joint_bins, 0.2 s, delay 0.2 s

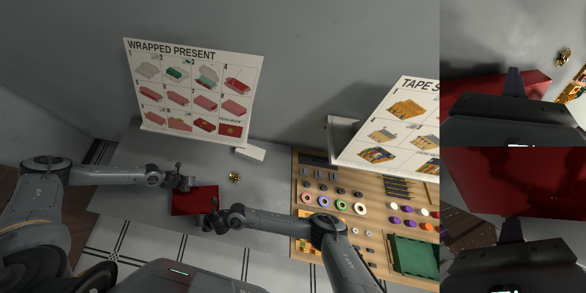R joints 36 19 -105 101 -28 -35 -55, 147 109 45, -11 53 -84, 22 -82 -54, 0. L joints 45 55 -105 105 -15 -16 -47, 310 165 34, 16 -47 -87, 26 -83 50, 0. Torso joints 581. Base. Camera 216 13 889, 37 9 -92, 24 -97 0

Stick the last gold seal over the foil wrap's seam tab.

128 128 128 128 128 128 128 40 128 128 128 128 128 128 128 0 128 128 128 128
